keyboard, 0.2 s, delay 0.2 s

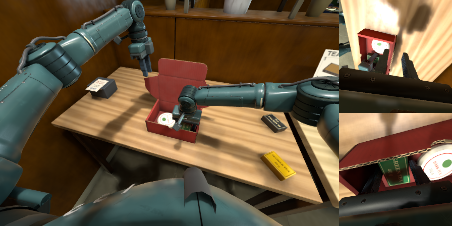R 74 477 379, 4 98 18, -96 -1 29, 63. L -98 277 527, 12 99 -5, 29 2 96, 30. Base. Head 9 46. Camera 504, 0 71 70, 100 0 0

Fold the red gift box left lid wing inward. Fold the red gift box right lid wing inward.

R> d6 r51 s1 q3 x33 L> d1 f4 s4
